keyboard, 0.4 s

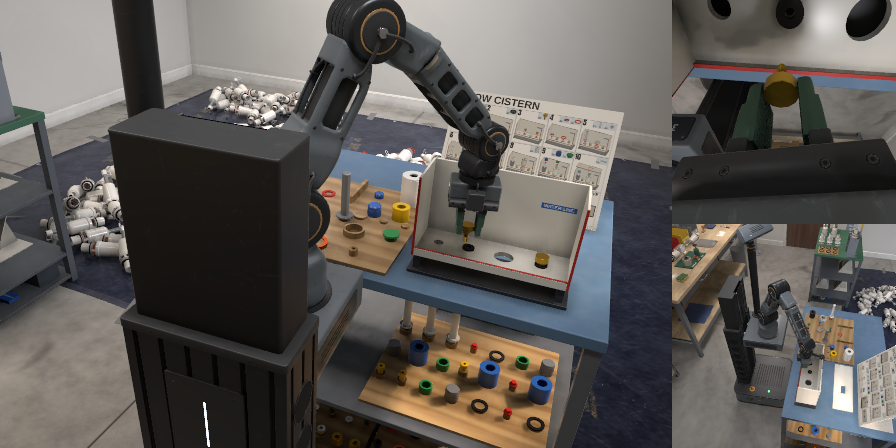R 287 566 1035, -1 100 0, 99 1 -14, 26. Base. Camera 701, 2 48 88, 100 -3 0

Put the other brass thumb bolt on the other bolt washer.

> d17 f21 w26 q7 x10
